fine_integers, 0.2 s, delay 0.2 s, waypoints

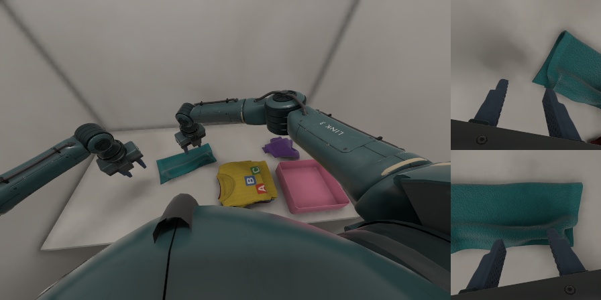R 566 16 891, 18 6 -98, 42 -91 2, 54. L 481 231 923, 18 -2 -98, 44 -89 10, 46. Base. Head -14 50. Camera 104 -19 1400, 62 -16 -77, -24 -97 0
56555,1629,89129,-30317,-6777,-2989,5370,48106,23130,92296,29834,7008,2621,4557,0,0,0,-2454,8727

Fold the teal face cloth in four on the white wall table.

57163,4054,89629,-30649,-4926,-3181,5359,48148,23065,92301,29833,7007,2623,4707,-3,-5,-1,-2454,8727
